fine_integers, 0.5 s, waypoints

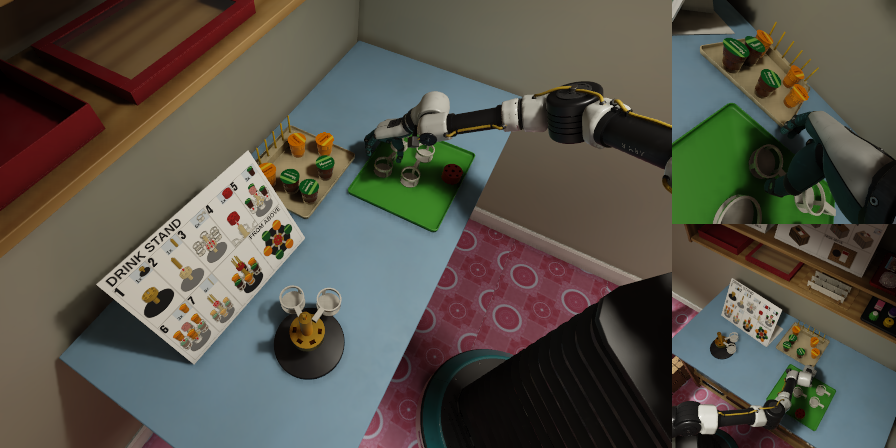R 263 -764 877, 0 0 -100, 80 -61 0, 75, tips 15 2 125, 24 92 126, 6 92 125, -10 40 66, -22 39 60. Base. Camera 610 -32 1745, -14 -52 -84, -97 26 0
26270,-76370,87673,28124,13949,-91,7503,1467,169,12455,2421,9162,12578,635,9182,12546,-1005,4014,6587,-2156,3878,5975,0,0,0

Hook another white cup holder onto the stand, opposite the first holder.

26191,-76231,84364,28195,13840,-62,5996,1482,950,12454,2349,8647,12577,631,8186,12548,-1017,3987,6501,-2129,3872,5981,-9,2,-2
